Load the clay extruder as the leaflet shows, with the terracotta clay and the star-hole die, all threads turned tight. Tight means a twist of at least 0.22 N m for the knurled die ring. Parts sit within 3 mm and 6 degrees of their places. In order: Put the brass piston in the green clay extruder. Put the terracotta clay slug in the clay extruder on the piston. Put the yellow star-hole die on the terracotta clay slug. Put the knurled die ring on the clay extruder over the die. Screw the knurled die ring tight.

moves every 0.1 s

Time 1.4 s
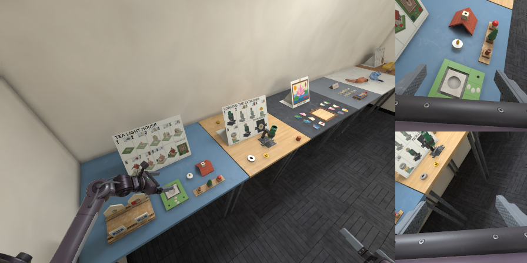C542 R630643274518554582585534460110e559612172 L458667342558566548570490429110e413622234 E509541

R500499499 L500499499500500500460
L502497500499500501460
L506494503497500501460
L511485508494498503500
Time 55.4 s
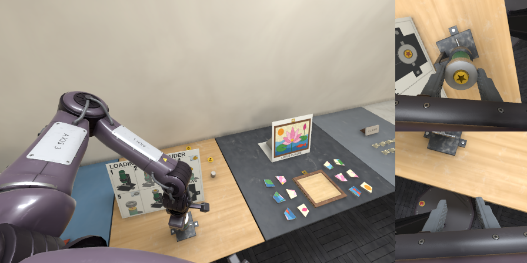C546 R521670250472588538581500559046e616593206 L483664286501600499473499404050e427555315 E514545

L499499498500551500500e501500500
L499499498500551500500
L499499498500552500500
L499499499500552500500
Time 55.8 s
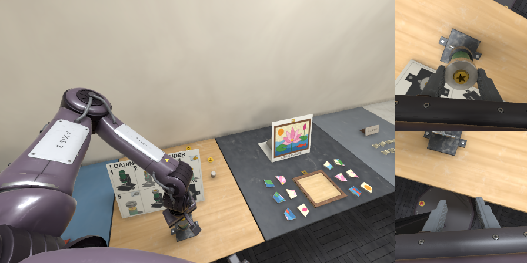C546 R521670250472588538581499559046e616593206 L483664286500600499412499452050e430553316 E514545

L499499499500549500500
L499499499500540500500
L499499499500529500513
L499499499500515500500
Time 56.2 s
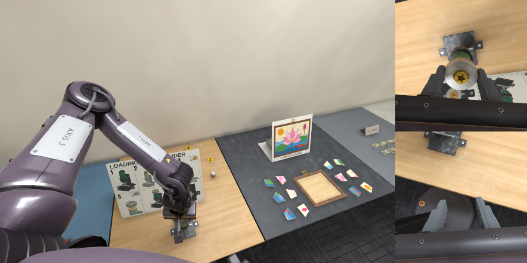C546 R521670251472588538581500559046e616593206 L483664286499600499400499503050e433549316 E514545

hold
hold
L499499499500500500500
hold
hold
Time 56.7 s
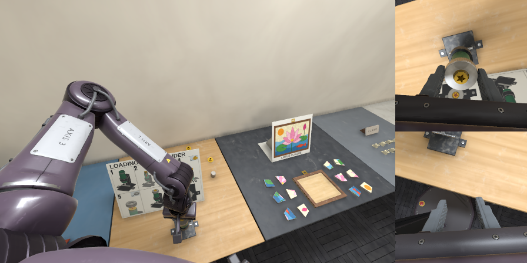C546 R521670251472588538581500559046e616593206 L483664286499600499400499505060e433549316 E514545

hold
L500499499500497500500
L500500499500485500500
L499500499500470500500
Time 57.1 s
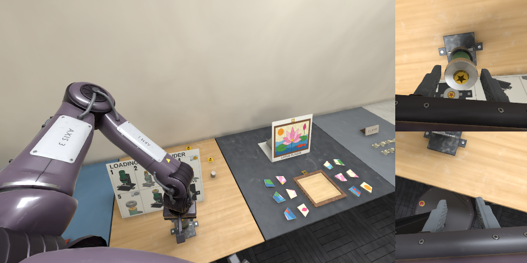C546 R521670251472588538581500559046e616593207 L483664286499600499401499489063e433549316 E514545

L499500500501458500500
L499500499501452500500
L500499499500450500500
L500499499500449500500
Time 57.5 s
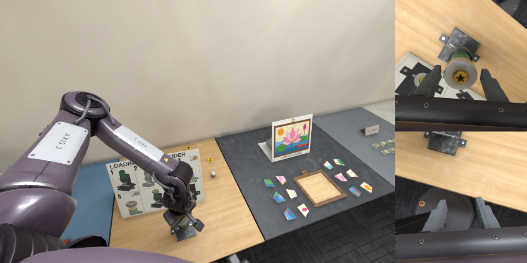C546 R521670251472588538581500559046e616593207 L483664286500600499434499425063e428555315 E514545

L500500499500448500500
L500500500500449500500
L499500500501449500500e491508498
L499500499501449500500
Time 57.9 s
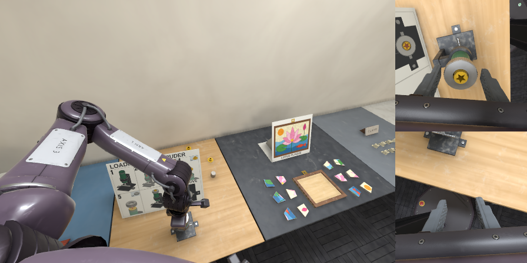C546 R521670251472588538581499559046e616593207 L483665286500600499508499400063e424560314 E514545

L499500499500449500500
L500499499500448500500
L500499499500449500500
L500500499501449500500e496508498
